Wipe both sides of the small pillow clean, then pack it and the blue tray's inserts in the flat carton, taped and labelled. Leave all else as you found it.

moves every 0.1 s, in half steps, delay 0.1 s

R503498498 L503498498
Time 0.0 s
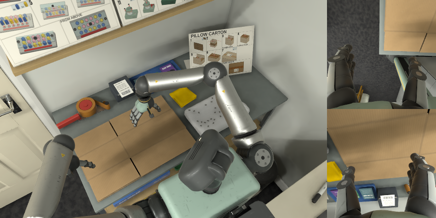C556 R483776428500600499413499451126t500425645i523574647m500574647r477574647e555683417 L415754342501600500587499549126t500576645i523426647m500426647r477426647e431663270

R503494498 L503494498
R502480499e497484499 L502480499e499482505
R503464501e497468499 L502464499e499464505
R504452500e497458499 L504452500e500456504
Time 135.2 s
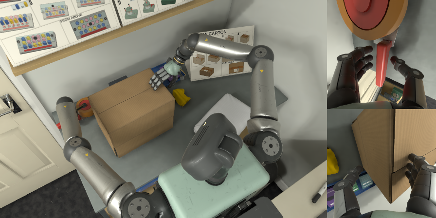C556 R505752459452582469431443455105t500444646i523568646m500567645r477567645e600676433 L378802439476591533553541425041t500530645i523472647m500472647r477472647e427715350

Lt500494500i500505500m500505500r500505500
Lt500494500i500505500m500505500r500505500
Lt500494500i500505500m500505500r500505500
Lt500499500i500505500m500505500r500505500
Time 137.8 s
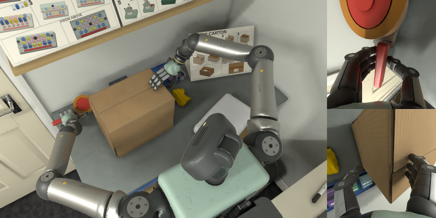C556 R505752459452582469431443455105t500444646i523568646m500567645r477567646e600676433 L375796437455559567532581451018t500520644i523485647m500484646r477484646e409719319

L488412488539502523500
L496388493535502512500
L509378499528504500500e487472459
L519370508523508488500e487460470
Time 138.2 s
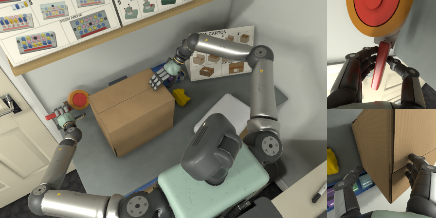C556 R505752459452582469431443455105t500444646i523568646m500567645r477567646e600676433 L374776435450534580521594472018t500520644i523486646m500485646r477483647e406720307

L529376510518510483500
L538378512515508482500
L546382510513504487500
L557390506512500497500e497470495
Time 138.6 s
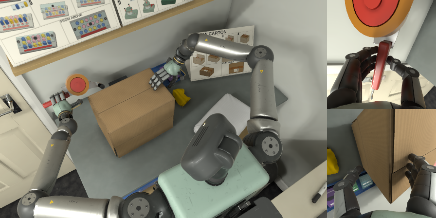C556 R505752459452582469431443455105t500444646i523568646m500567645r477567646e600676433 L382746438458529586529594483018t500520644i523486646m500485646r477483647e404710299

L571400502510496508500e499472505
L586406500508490516500e501480521
L597412498509486523500e503484536
L600416496508486525500e504484546
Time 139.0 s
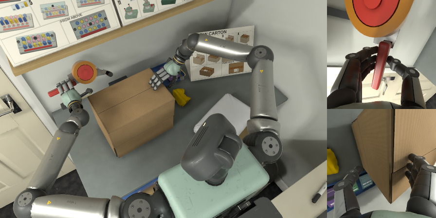C556 R505752459452582469431443455105t500444646i523568646m500567645r477567646e600676433 L397728438452520585521597489018t500520644i523486646m500485646r477483647e404705300

L597418495506486526500e506482557
L598420493506488529500
L599424490502492531500
L602430483495502535500i500509496m500513495r500515494
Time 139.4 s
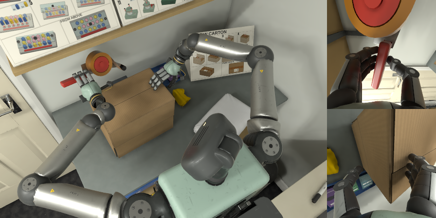C556 R505752459452582469431443455105t500444646i523568646m500567645r477567646e600676433 L418710436442505581499600494018t500520644i523487646m500485646r477483647e405701310

L605440477486512539500
L596452473483516538500
L579464476482516532500
L573464478482516532500
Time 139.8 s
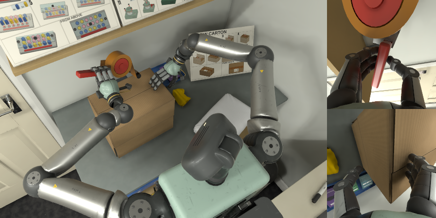C556 R505752459452582469431443455105t500444646i523568646m500567645r477567646e600676433 L442697431450498587467593483018t500520644i523487645m500485646r477483647e407708318

L570468477482516529500e529624525
L572458476485516530500e551632539
L562464475486514527500e572634550
L543472482491510520500e565592543
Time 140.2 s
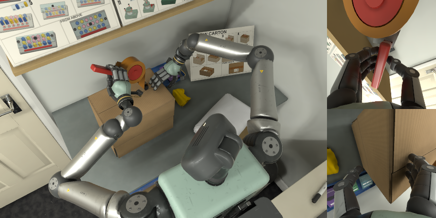C556 R505752459452582469431443455105t500444646i523568646m500567645r477567646e600676433 L455692427460501592448582476018t500520644i523487645m500485646r477483647e414732324

L523480488496506512500e538542524
Le511508507
hold
Li500507498r500516494
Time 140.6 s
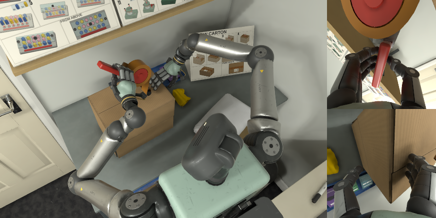C556 R505752459452582469431443455105t500444646i523568646m500567645r477567646e600676433 L460689425463501593440576475017t500520644i523488645m500485646r477483647e426747330

L499496498503500498500
hold
hold
L501498497501500497500
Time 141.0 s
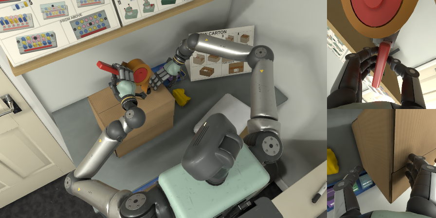C556 R505752459452582469431443455105t500444646i523568646m500567645r477567646e600676433 L459689425463500593440577476017t500520644i523487645m500485646r477483647e424744330

Le510512506
hold
hold
hold
